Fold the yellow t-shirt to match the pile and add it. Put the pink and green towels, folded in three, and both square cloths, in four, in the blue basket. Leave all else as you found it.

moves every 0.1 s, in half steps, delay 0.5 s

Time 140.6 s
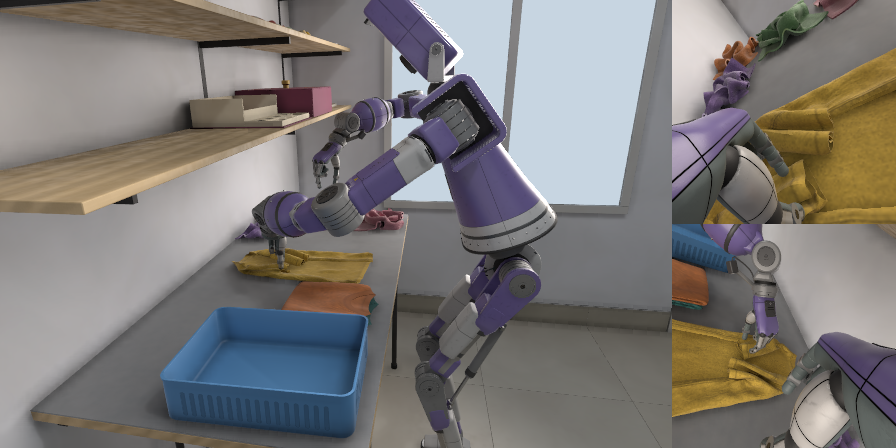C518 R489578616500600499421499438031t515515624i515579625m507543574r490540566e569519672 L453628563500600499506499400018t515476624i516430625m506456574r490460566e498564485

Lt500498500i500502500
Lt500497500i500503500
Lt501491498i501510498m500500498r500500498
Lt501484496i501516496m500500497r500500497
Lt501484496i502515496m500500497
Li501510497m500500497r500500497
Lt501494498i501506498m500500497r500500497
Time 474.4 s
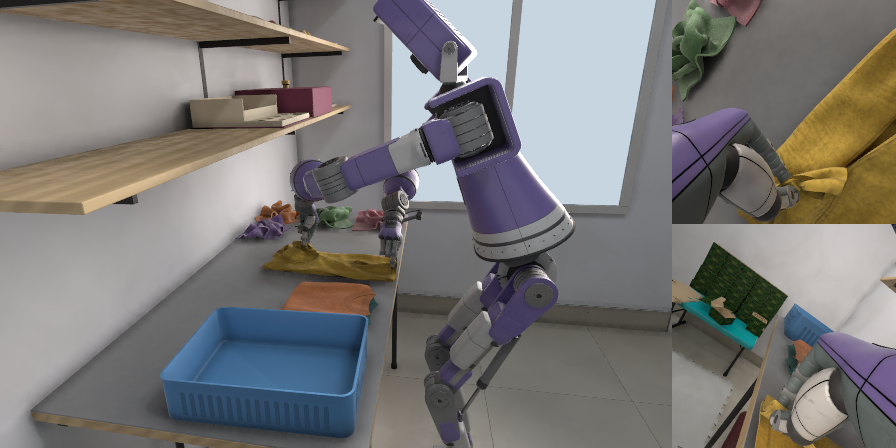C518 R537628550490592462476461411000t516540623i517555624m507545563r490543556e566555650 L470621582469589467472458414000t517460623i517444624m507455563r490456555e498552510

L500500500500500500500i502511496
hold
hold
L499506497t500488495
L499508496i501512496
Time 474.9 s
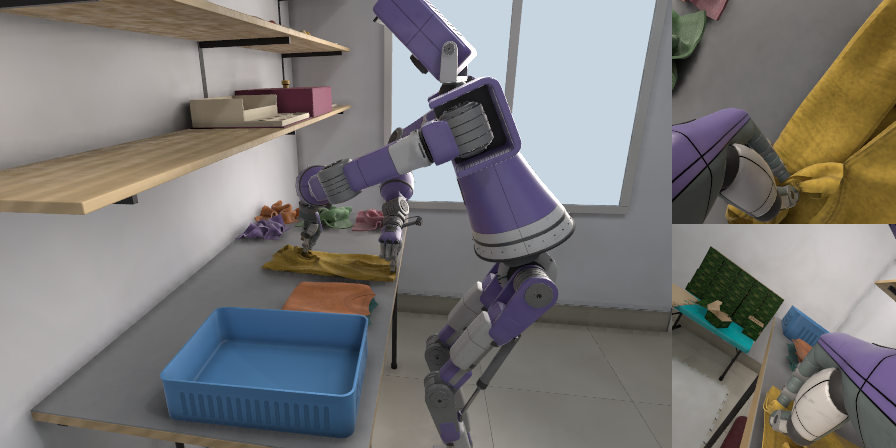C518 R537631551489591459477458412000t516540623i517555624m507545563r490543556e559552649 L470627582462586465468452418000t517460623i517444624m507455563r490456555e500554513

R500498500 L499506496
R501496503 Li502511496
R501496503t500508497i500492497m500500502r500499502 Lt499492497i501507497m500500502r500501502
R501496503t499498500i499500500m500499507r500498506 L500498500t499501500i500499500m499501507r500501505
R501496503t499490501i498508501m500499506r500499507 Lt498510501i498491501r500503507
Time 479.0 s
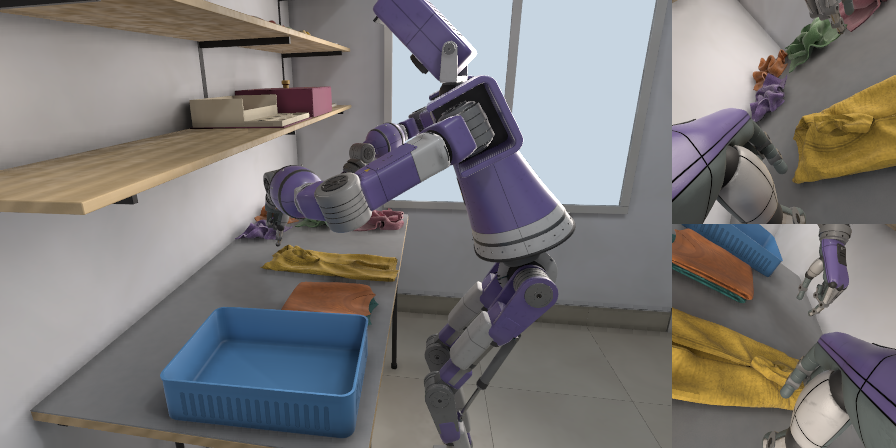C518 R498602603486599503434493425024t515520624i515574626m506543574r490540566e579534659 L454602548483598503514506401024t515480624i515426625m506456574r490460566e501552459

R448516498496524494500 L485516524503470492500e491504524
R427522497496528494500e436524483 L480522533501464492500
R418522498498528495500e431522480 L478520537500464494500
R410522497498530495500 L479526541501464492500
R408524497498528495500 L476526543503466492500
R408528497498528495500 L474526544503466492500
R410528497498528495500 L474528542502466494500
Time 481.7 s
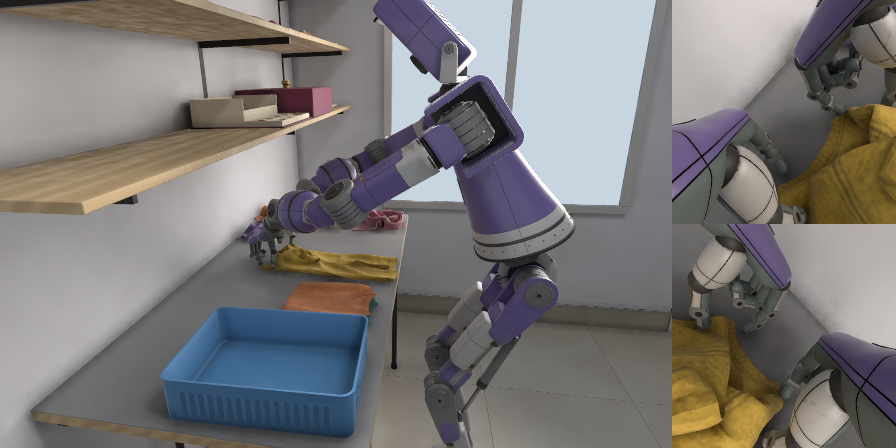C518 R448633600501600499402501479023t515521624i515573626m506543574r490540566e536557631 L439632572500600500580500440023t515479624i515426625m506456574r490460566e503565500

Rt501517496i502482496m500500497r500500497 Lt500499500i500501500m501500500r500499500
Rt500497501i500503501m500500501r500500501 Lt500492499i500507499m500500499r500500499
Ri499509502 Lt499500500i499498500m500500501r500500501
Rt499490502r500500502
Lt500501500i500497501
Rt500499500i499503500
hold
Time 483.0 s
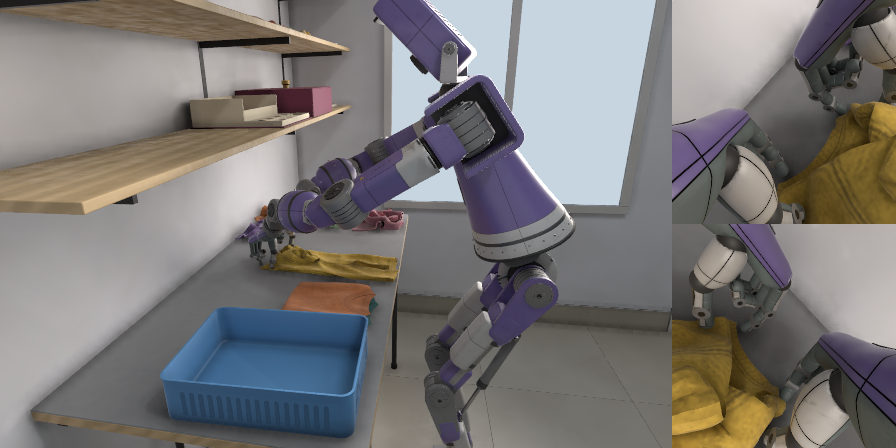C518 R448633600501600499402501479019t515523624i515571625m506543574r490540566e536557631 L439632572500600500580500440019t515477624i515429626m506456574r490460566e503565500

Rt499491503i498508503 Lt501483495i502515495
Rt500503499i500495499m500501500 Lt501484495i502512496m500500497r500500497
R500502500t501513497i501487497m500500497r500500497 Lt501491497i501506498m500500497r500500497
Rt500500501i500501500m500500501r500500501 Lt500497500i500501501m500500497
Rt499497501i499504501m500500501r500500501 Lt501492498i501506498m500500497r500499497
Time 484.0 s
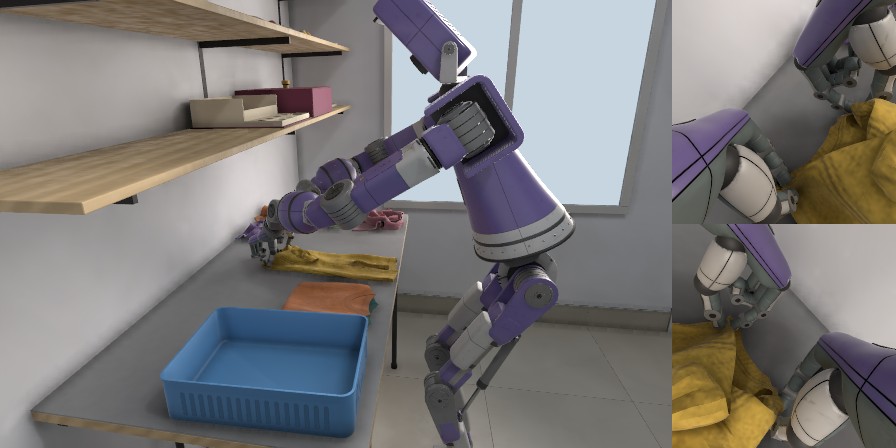C518 R448633600501600500402501479003t515534623i516560624m506543573r490540565e536557631 L439633572500600500580500440000t516462622i517446622m506456568r490460560e503565500

Ri501490496m500500497 Lt501487496i502511496m500499499r500499499
Rt501511496i502489496m500500497r500500497 L498504499
Rt501512496m500500497r500501497
Rm500500497 Lt501487495i501512495
R498502499i502488495m500500497r500501498 Lt501486495i501513495
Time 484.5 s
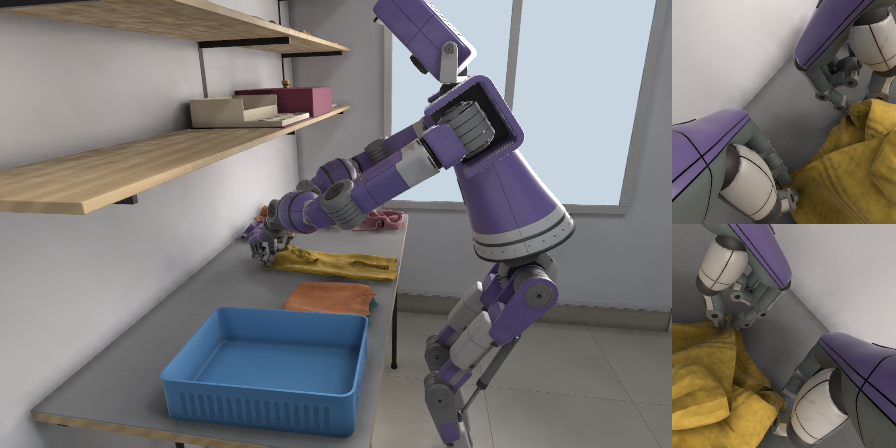C518 R448633600501600499402501479000t516539622i517554623m506543571r490540562e536557631 L439632572500600500580500440000t516462623i517447623m507456563r490458557e503565500

Rt501513495m500500497r500501498
R504494499499500502500i501487495m500501498 L505496498
R513480498500500506500m500501498r500501499 L515484495503500503500
R520470497499502510500m500501499r500501499 L524472492506500508500t501485495e497504448
R525466494499500510500 L526466492507500509500
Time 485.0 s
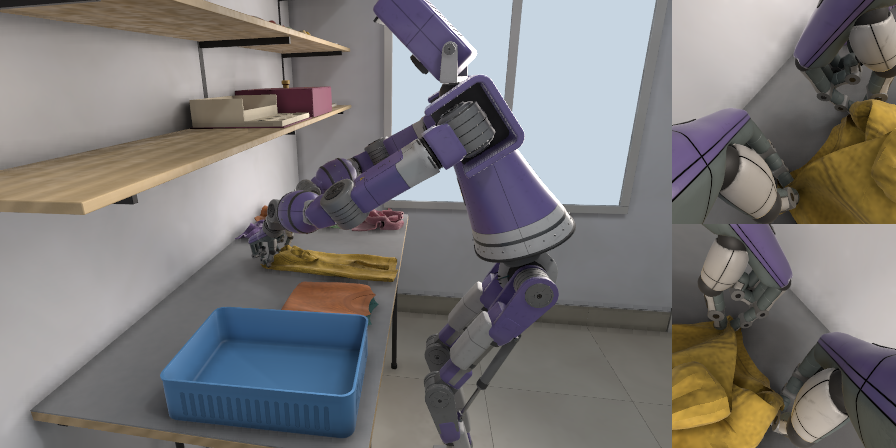C518 R448633600501600500402501479000t516540623i517554624m507544566r490541558e536557631 L439632572500600500580500440000t515462623i517447623m507455563r490457556e503565500

R524466494497500508500t501514495 L525466494506500506500i503513494
R523468495497500508500 L525470494504500506500t502485494i503514494
R523468495497500509500 L524466494506500508500
R524468494499500510500i502486495 L526466492506500506500
R517474495 L519476494505500504500
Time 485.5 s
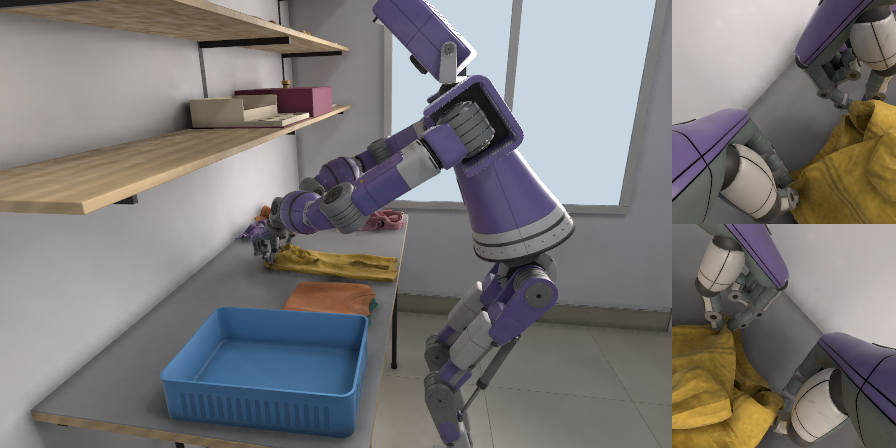C518 R451628600495600499402495479000t516539623i517554624m507545563r490543556e542556636 L442628571496600503580505440000t515462623i517447624m507455563r490457556e502566491

R509488499499500502500 L510488497
Rt502516494i503486494
hold
Rt501516494
hold
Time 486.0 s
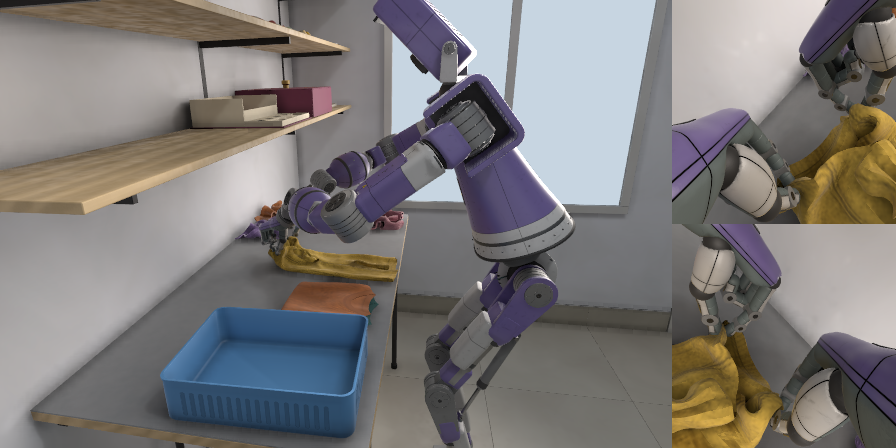C518 R457620598487599497403487480000t516539623i516554624m507545563r490543556e549555642 L449619570490599508579513441000t517462623i519447624m507455563r490457556e504568482

hold
hold
hold
hold
hold
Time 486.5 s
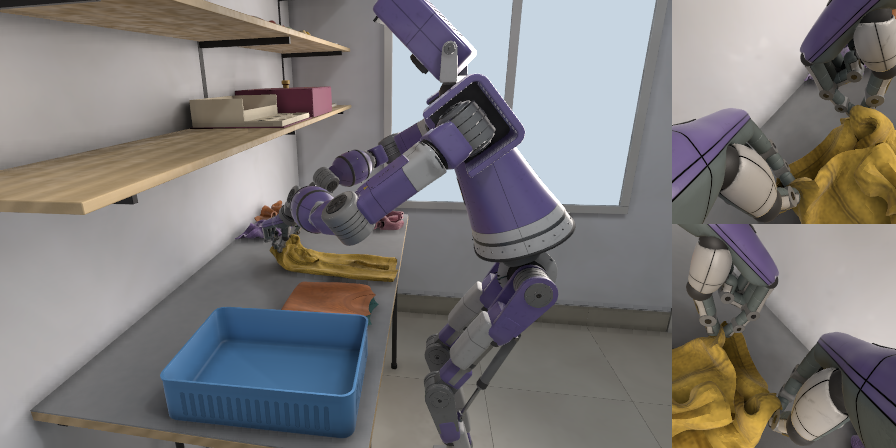C518 R458619598487599497403487480000t517539623i518553624m507545563r490543556e549555643 L449619569489599509579514441000t517462623i519447624m507455563r490457556e504568482

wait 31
R511482498499498508500 L512484496504502508500
R525464494496496516500e536492525 L527464490508502513500
R536452494495496520500e546490531 L538452484512504515500
R539448493495496520500e549492528 L540448483512504515500
R537448492495496520500e551492525 L540450484512504515500
R538452490495498520500 L539452486512502515500
R539460491496498518500 L540460484512502515500
R541462491496498518500 L540462483512502515500
R539466491496500518500 L540464483512500515500
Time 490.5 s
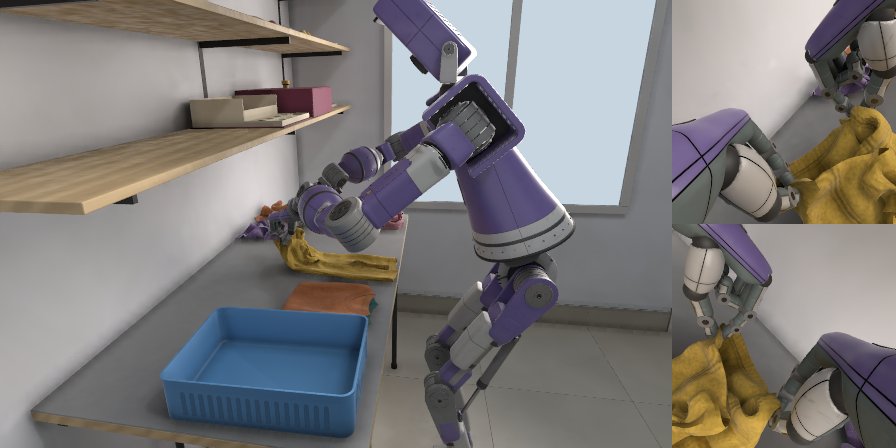C518 R464610597474596494406474477000t517539623i518554624m507545563r490543556e558553648 L456610567480597516576526440000t517462623i519447624m507455563r490457556e507570472

R540468489494500517500 L538468484512500515500e524510468
R535474491494500517500 L532476488512500515500e522508474
R528480493496500518500 L527482490510500512500e523510478
R516490497498500512500 L517490495506500508500
L505496498
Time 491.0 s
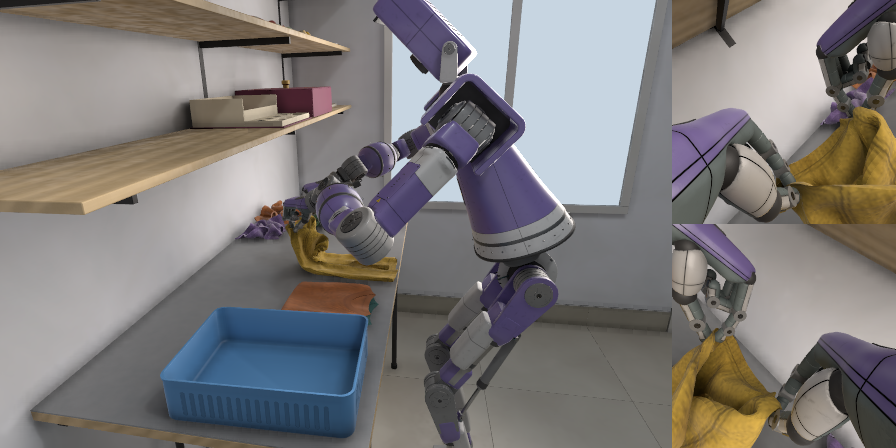C518 R473598594458590490412457478000t517539623i519554625m507545563r490543556e572553653 L466598563466590527570543443000t517461623i519447624m507455563r490457556e513572462

R498500499
R498500499
hold
hold
hold
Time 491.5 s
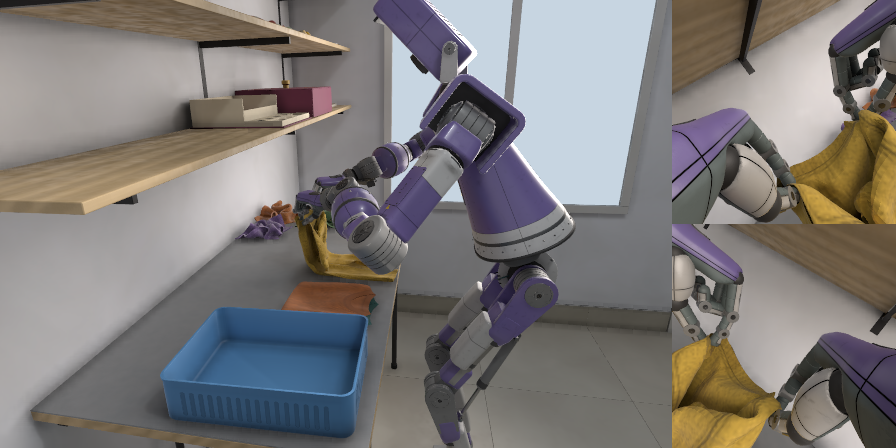C518 R479593593448585487418447479000t517539623i519554625m507545563r490543556e580554654 L471593561458585533566553447000t517461623i519447624m507455563r490457556e518574457

R499500502
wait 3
B496500500
B485501500
B470502500
B456502500
B447503500
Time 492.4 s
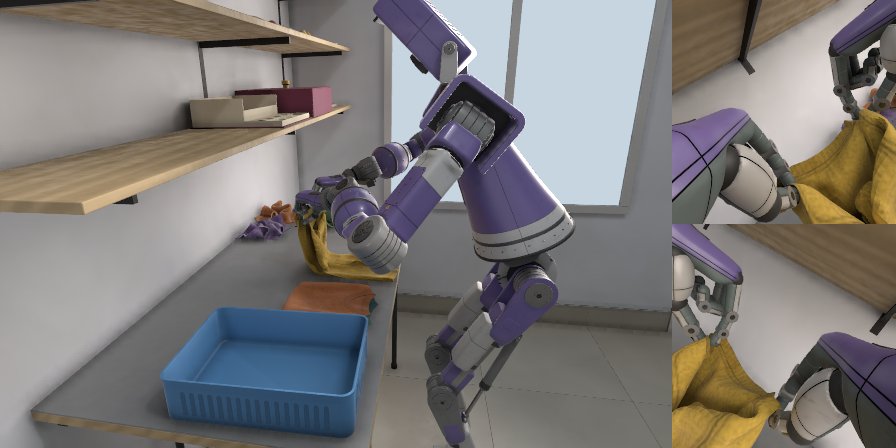C518 R479593593448585487418447479000t517539623i519554625m507545563r490543556e579553654 L471593561458585533566553446000t517461623i519447624m507455563r490457556e518574457

B444503500
B445503500
B453502500
B466502500
B482501500
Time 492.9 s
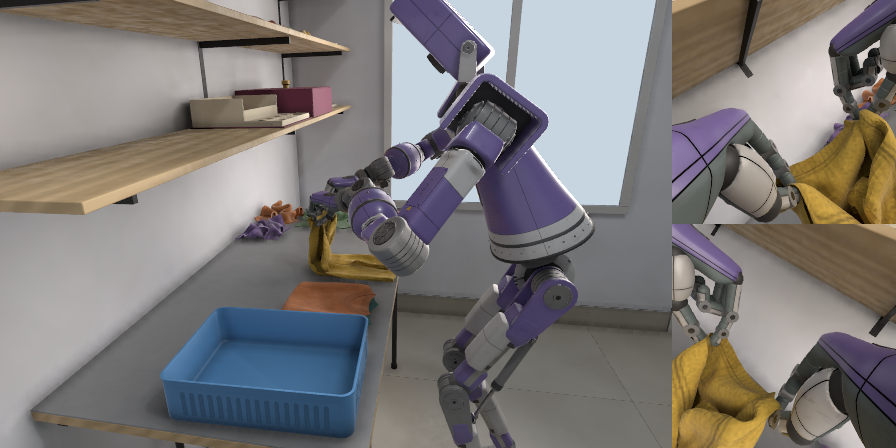C518 R496593588448585487418447479000t517539623i519554625m507545563r490543556e596553649 L488593557458585533566553446000t517461623i519447624m507455563r490457556e534574453

hold
hold
hold
hold
hold
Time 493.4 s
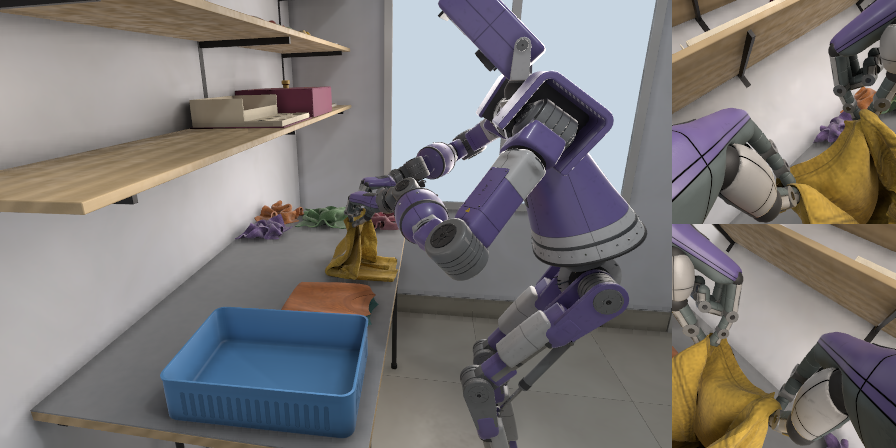C518 R518593582448584487418446479000t517539623i519554625m507545563r490543556e617554644 L510593551458585533566553447000t517461623i519447624m507455563r490457556e556574447

hold
hold
hold
hold
R514510497498500506500 L515510495504500506500
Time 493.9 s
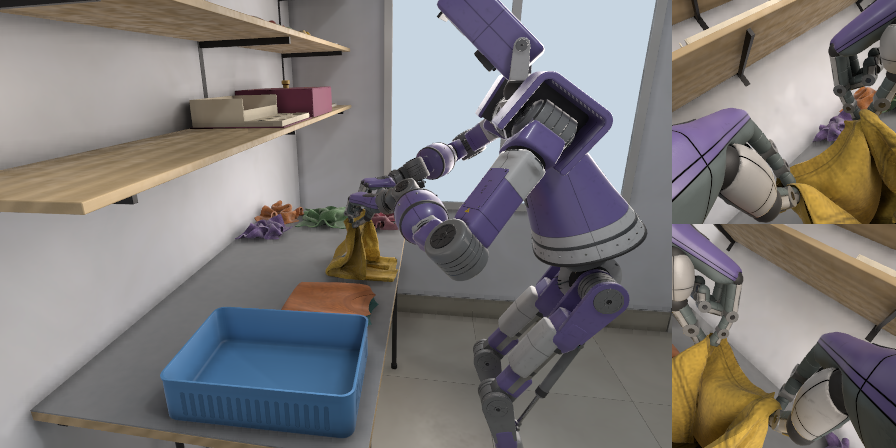C518 R516593583448585487418447479000t517539623i519554625m507545563r490543556e617553644 L509593551458585533566553446000t517461623i519447624m507455563r490457556e555574447

R529522491498500512500 L529522489509500510500
R541532487496500516500 L541532485510500512500
R543532486496500516500 L542532483510500512500
R543538486495500515500 L545536482510500512500
R541538487496500516500 L542536483510500512500e562524480
R540540489496500518500e566550458 L543542486510500512500e566524483
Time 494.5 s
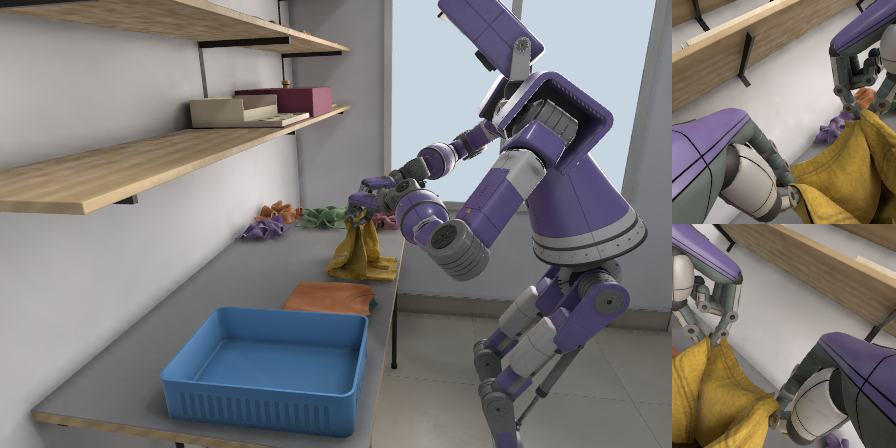C518 R518595582446583486419444480000t517539623i519554625m507545563r490543556e621556643 L510595551456583534565556448000t517461623i519447624m507455563r490457556e560577445

R538540490495500520500e570552446 L541542485512500515500e570524489
R537544492496502518500e564548444 L539542486512498515500e572522494
R536548494496502516500e543530458 L537544486512500515500e567518496
R532546492498500518500 L534544489512500515500e557514501
R529542489497498520500 L531544490512500515500e539510503
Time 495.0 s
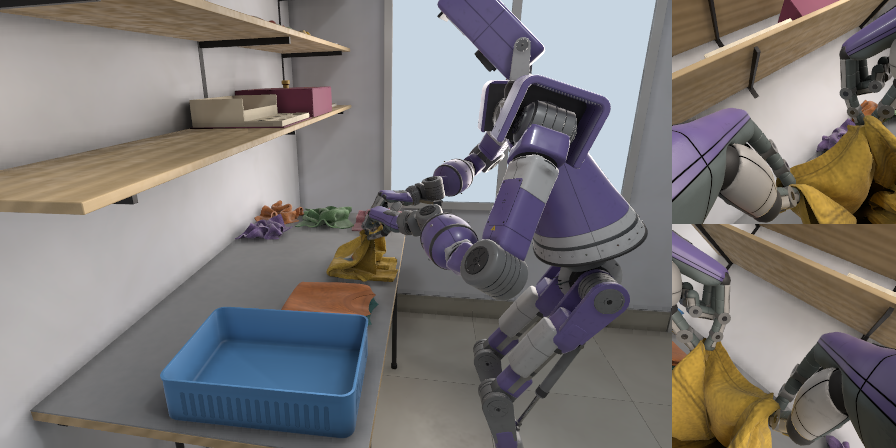C518 R529603579435574483428433482000t517539623i519554625m507545563r490543556e637567635 L521603547448574542558567454000t517461623i519447624m507455563r490457556e576584440

R527540490496498518500i501485493 L529544491510500514500
R524542492495500513500 L527542490509500512500
R524542492496500511500 L526542492509500512500
R524542492498500512500 L524540494509500510500
R519536494498500512500 L519534494507500509500
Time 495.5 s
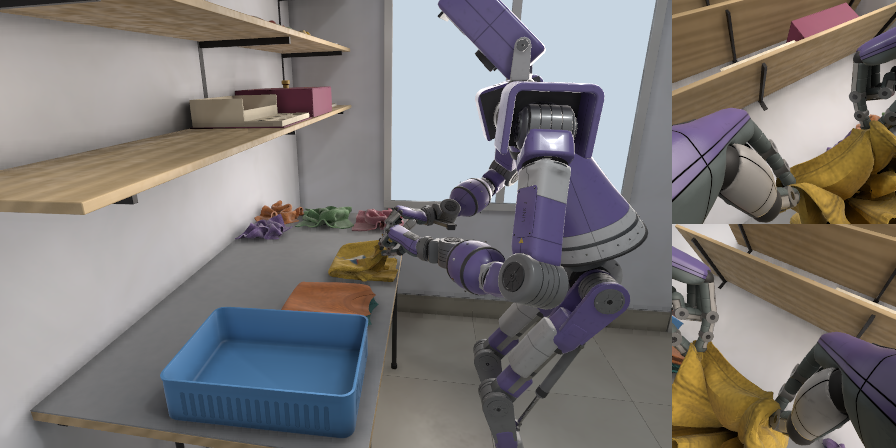C518 R538615577424562481440421485000t517540623i519554625m507545563r490543556e645574627 L531615543439562549548579462000t517461623i519447624m507455563r490457556e592589439

R514528497498500512500 L515528495506500508500
R507516498 L509516499504500506500
L503506499
hold
hold
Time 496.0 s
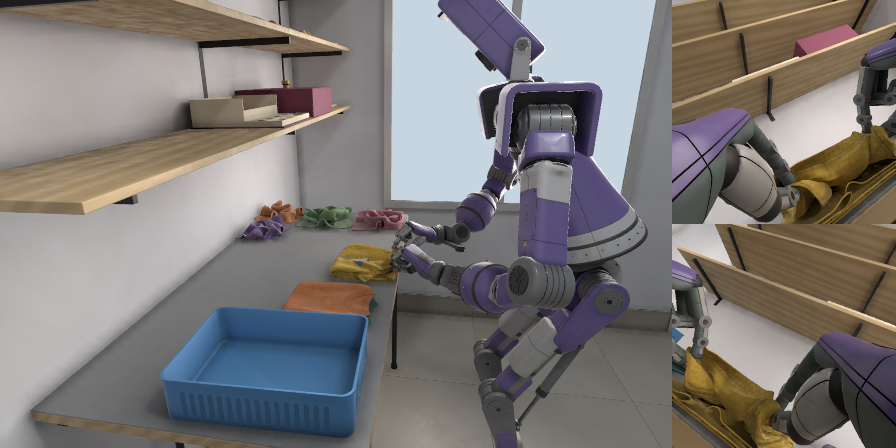C518 R544625574416551479451414488000t516540623i518554625m507545563r490543556e643579623 L538625541433551554540586468000t517461623i519446624m507455563r490457556e594590442

hold
hold
hold
R504500499 L504500499
R510502497 L507502498
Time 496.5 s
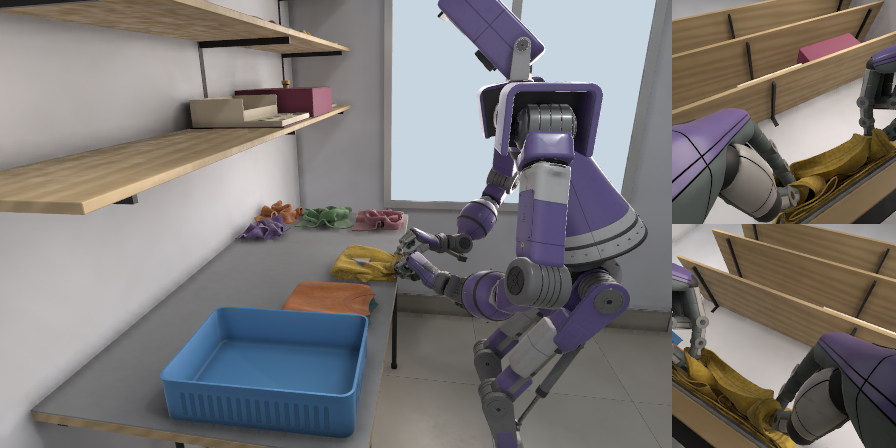C518 R545628574414547479454412488000t516540623i518554625m507545563r490543556e642580622 L539628541431547555537588471000t517461623i519446624m507455563r490457556e593591443

R510502497 L509502499
R510502497 L510502497t500487496i500513495
R507502498t500511497i500489496m500500502r500499502 Lt499490497i499510496
R506500500t499501499i498499499m500499506r500498506 L503500497t500491497i500509497
Rt499494501i498506501m500497509r500499507 L503500497t500495498i500505498m500500502r500501502
R504498501m500499508r500500507 L503500497t500501500i499499500m500501504r500501505
Rt500490501i499510501r500499505 L503498499t500509501i498490501m500501509r500503507
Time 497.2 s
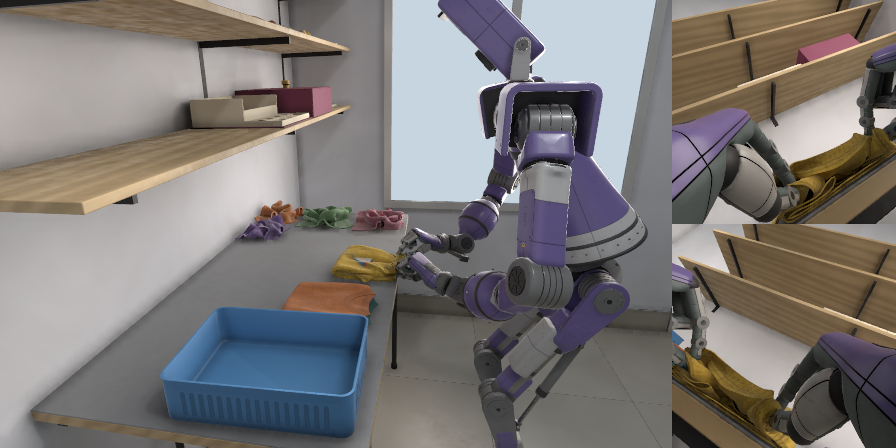C518 R547628574414547479454412488000t516540623i518554625m507545563r490543556e643580622 L541628541431547555537588471000t517461623i519446624m507455563r490457556e594591442

R504498501t500496500i499504500m500500502 L503498499t500505501i499493501m500501506r500502507
Rt500493500i499507500m500500502 L503498497t500509501i499490501r500501505
R506500502t500498500i499502500 L506498496t500503500i500497500m500500502r500500503
R514498503t500495500i500505500 L512498491t500507500i499494500
R522496504t500498500i500502500 L517498487t500501500i500499500m500500502r500500501
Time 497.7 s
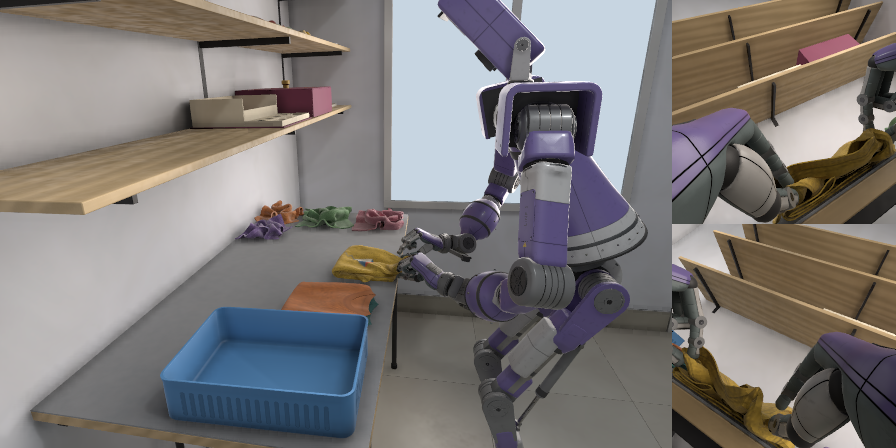C518 R548628574414547479454412488003t515533624i516560625m507543573r490541565e644579622 L542628540431547555537588471000t515463624i516444625m507456567r490459560e595591442

R530496506t500497500i500503500 L523496483t500504500i500496500m499500502
R531496509t500497500i500502500 L524496479t500502500i500498500
R529496508i500502500 L522496480t500503500i500497500m500500501
R524494504t500499500i500501500 L518492485t500501500
R514484503 L512484491
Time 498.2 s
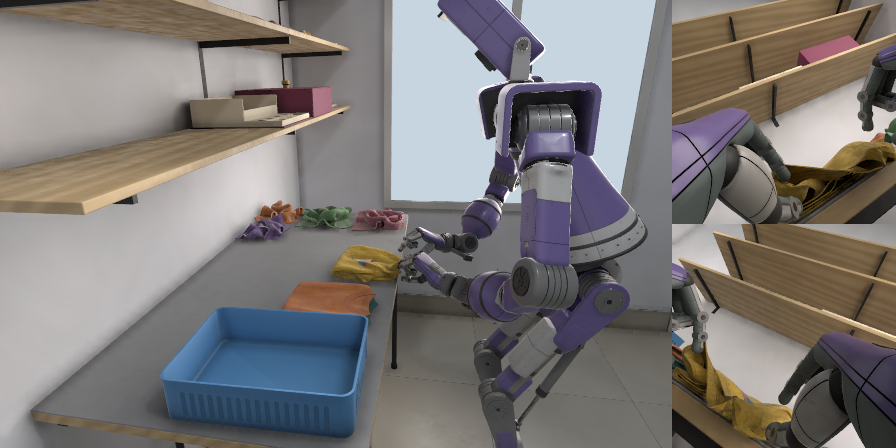C518 R551628574414547479454412488013t515527624i515567625m507543575r490540566e645578623 L544628538431547555537588471012t515473624i515434625m507456572r490460566e596590440

R508474503 L506474494t500499500i499501500
R506464502t500505499i500495499m499500499 L504464495
R506458500t500502500i500498500m499500500e514476515 L505458498i500501500
R504458501t500503500i500497500e514476515 L504458499t500499500i500501500
R502464501t501508498i501492498m500500498r500500498 L503464499
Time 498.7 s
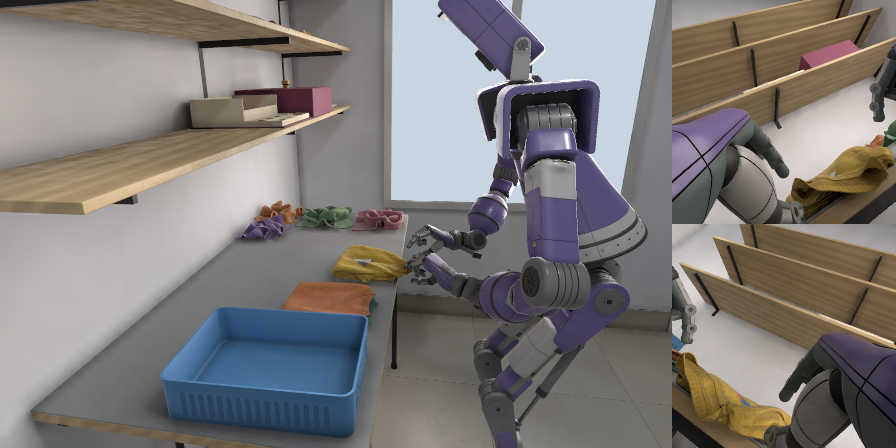C518 R558626576414547479454412488016t515524624i515569625m507543575r490540566e649574626 L550626534431547555537588471016t515475624i516431626m506456574r490460566e598587435

R500480500t500501500i500498500m500501500r500500501 L501480498
R500494500t500498501i499502501r500500501
Ri499505501r500500501 L500500500
Rm500500501
R497500501498500499500t500501500i500499500 L497500501t500497500i500503500
